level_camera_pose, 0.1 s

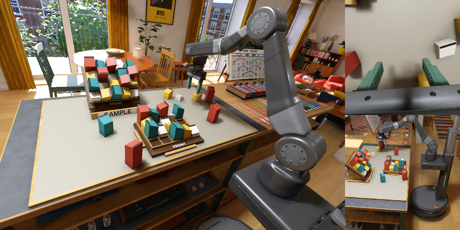R 178 367 941, 0 100 -1, -58 1 81, 72. Base. Camera 515, 7 51 85, 99 -14 0
R544592485500600499442501581072 B500500500

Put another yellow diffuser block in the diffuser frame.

R550593496500600500439500579072
